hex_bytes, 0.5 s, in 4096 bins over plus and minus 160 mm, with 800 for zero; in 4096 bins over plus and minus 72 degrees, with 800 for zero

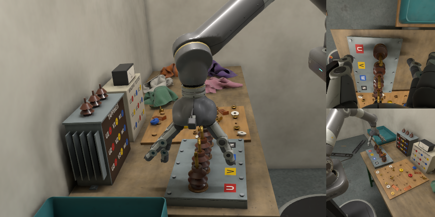R 44 446 795, -3 100 1, -98 -3 20, 152, tips 0 -90 177, 30 125 157, 0 87 178, -30 121 160. Camera 573, -4 35 94, 99 10 0

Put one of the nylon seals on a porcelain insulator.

4966DD6307CA8237E53D3800893807800800800800722804800800800
